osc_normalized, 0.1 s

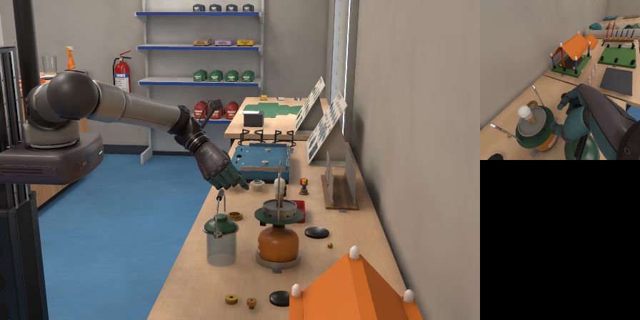R 571 -53 222, 66 21 -72, 26 -97 -5, 16, tips 15 25 124, 16 68 125, 6 44 74, -10 41 66, -21 39 59. Base. Camera 679 -1325 632, -9 96 -27, 100 9 0

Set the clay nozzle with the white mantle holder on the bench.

[0.090, 0.032, -0.042, -0.017, 0.018, -0.031, 0.57, 0.000, 0.000, 0.000, 0.000, 0.000, 0.000, 0.000, 0.000, 0.000, 0.000, 0.000, 0.000, 0.000, 0.000, 0.000, 0.000, 0.000, 0.000]
